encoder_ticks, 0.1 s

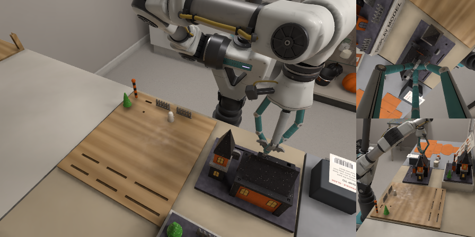R joints 147 2 -100 73 -49 91 65, 487 180 229, 6 6 -100, -100 -8 -6, 2, tips 0 -12 198, 3 2 199, -6 3 198. Torso joints 168. Base. Camera 857 118 651, -61 -30 -74, -46 89 1
3720,2066,908,2881,1489,3081,2787,2,0,-12,198,3,2,199,-6,3,198,168,0,0,2048

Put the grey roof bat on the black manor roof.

3718,2067,908,2884,1487,3078,2789,1,0,-3,196,-9,-5,193,6,-4,193,168,0,0,2048
